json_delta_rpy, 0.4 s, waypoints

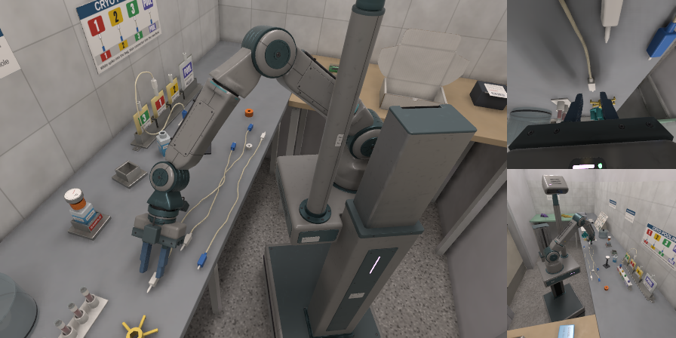R -217 578 45, -59 25 -77, -39 -92 0, 32. Base. Camera -594 397 711, 72 -9 -69, -10 -99 3

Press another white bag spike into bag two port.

{"arm": {"position": {"x": -0.7, "y": -0.5, "z": -3.6}, "rotation": {"roll": 0.2, "pitch": 0.3, "yaw": 0.3}, "grip": 0.24}}
